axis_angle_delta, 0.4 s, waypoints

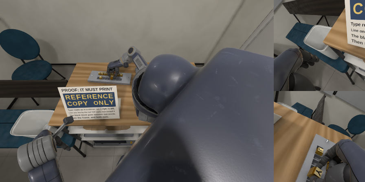R 486 -475 49, 13 28 -95, 92 33 22, 6, tips 17 32 124, 15 62 125, 7 44 67, -10 42 60, -22 41 55. L 429 3 97, 0 0 -100, -100 0 0, 96, tips 15 12 123, 21 -106 124, 4 -106 125, -13 -107 122, -28 -104 102. Base. Head -62 54. Camera 67 -67 638, 27 -52 -81, -88 -47 0

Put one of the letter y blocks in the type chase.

right position: -0.1 -0.4 -0.5; rotation: -0.91 0.42 0.00 1.3; gripper: 0.0; thumb: 0.0 0.4 -0.1; index: 0.1 -0.5 -0.1; middle: 0.0 0.0 0.1; ring: 0.0 0.0 0.0; little: 0.0 -0.1 0.0
left position: 0.0 0.0 0.0; rotation: -0.42 0.91 0.00 0.1
base: 0.0 0.0 0.0
head: 0.1 0.0
